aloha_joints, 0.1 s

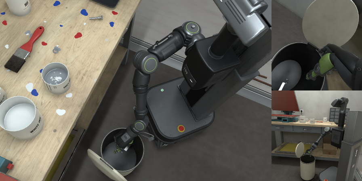R joints 89 -9 39 76 45 38 -69, 481 138 415, 0 0 -100, 96 27 0, 60, tips 17 -1 113, 17 101 109, 7 50 70, -12 46 63, -26 44 58. Torso joints 479. Camera 674 350 1736, -26 -34 -90, -91 39 12
[1.549, -0.155, 0.680, 1.320, 0.791, 0.670, -1.213, 0.72, 0.017, -0.001, 0.113, 0.017, 0.101, 0.109, 0.007, 0.050, 0.070, -0.012, 0.046, 0.063, -0.026, 0.044, 0.058, 0.479]

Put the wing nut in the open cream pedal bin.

[1.707, -0.103, 0.752, 1.484, 0.892, 0.721, -1.271, 0.72, 0.017, -0.002, 0.113, 0.017, 0.100, 0.109, 0.007, 0.050, 0.070, -0.012, 0.046, 0.063, -0.026, 0.044, 0.058, 0.480]
